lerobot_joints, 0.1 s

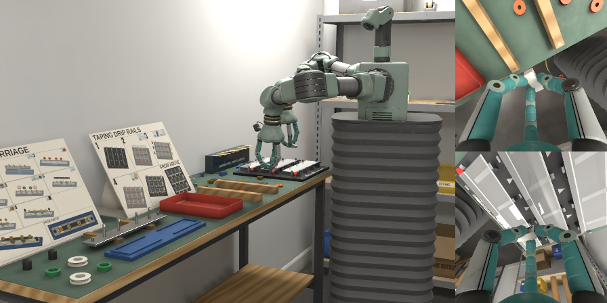R joints 110 50 -127 117 -106 82 -69, 406 -272 118, -11 -1 -99, 27 -96 -1, 16, tips 0 -16 146, 14 8 145, -14 8 145. L joints 97 62 -108 126 -120 84 -64, 405 269 119, 7 -11 -99, -24 -97 9, 16, tips 0 19 147, 11 -8 146, -12 -9 145. Torso joints 433. Base. Camera 61 2354 505, 23 -96 -16, -97 -23 0
{"right_j1.pos": 110.4, "right_j2.pos": 50.0, "right_j3.pos": -126.5, "right_j4.pos": 117.5, "right_j5.pos": -105.9, "right_j6.pos": 82.3, "right_j7.pos": -68.5, "right_grip.pos": 11, "right_thumb_x.pos": 0.0, "right_thumb_y.pos": -16.3, "right_thumb_z.pos": 145.5, "right_index_x.pos": 13.9, "right_index_y.pos": 7.6, "right_index_z.pos": 145.4, "right_middle_x.pos": -14.0, "right_middle_y.pos": 7.6, "right_middle_z.pos": 145.3, "left_j1.pos": 97.0, "left_j2.pos": 62.1, "left_j3.pos": -107.7, "left_j4.pos": 125.9, "left_j5.pos": -119.8, "left_j6.pos": 84.4, "left_j7.pos": -64.2, "left_grip.pos": 11, "left_thumb_x.pos": 0.0, "left_thumb_y.pos": 19.1, "left_thumb_z.pos": 146.8, "left_index_x.pos": 10.6, "left_index_y.pos": -8.1, "left_index_z.pos": 145.5, "left_middle_x.pos": -12.4, "left_middle_y.pos": -8.5, "left_middle_z.pos": 144.8, "t1.pos": 432.7, "forward.pos": 0.0, "left.pos": 0.0, "turn_left.pos": 0.0}

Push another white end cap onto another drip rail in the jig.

{"right_j1.pos": 110.4, "right_j2.pos": 50.3, "right_j3.pos": -126.8, "right_j4.pos": 116.3, "right_j5.pos": -105.7, "right_j6.pos": 82.3, "right_j7.pos": -70.2, "right_grip.pos": 1, "right_thumb_x.pos": 0.0, "right_thumb_y.pos": -11.4, "right_thumb_z.pos": 143.7, "right_index_x.pos": 10.7, "right_index_y.pos": 5.3, "right_index_z.pos": 144.0, "right_middle_x.pos": -8.9, "right_middle_y.pos": 3.0, "right_middle_z.pos": 142.4, "left_j1.pos": 97.0, "left_j2.pos": 62.0, "left_j3.pos": -107.7, "left_j4.pos": 125.9, "left_j5.pos": -119.8, "left_j6.pos": 84.4, "left_j7.pos": -64.2, "left_grip.pos": 0, "left_thumb_x.pos": 0.0, "left_thumb_y.pos": 10.7, "left_thumb_z.pos": 143.5, "left_index_x.pos": 10.3, "left_index_y.pos": -2.2, "left_index_z.pos": 143.8, "left_middle_x.pos": -13.3, "left_middle_y.pos": -3.7, "left_middle_z.pos": 144.0, "t1.pos": 432.7, "forward.pos": 0.1, "left.pos": 0.2, "turn_left.pos": 0.0}
